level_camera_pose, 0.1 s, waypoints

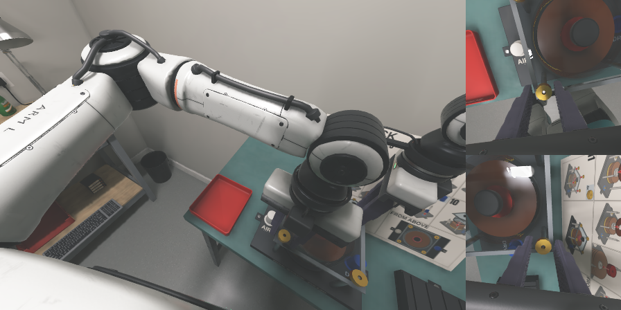R 311 363 168, 0 100 0, 68 1 73, 35. L 113 365 118, 0 100 0, 81 0 -58, 35. Base. Head 15 45. Camera 1364, 0 71 71, 100 0 0
R578591292500600500568501573035 L528591279500600500581500442035 B500500500 E500500

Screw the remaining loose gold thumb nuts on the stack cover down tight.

R578591292500600500530500595035 L528591279500600500599500488035 E497500
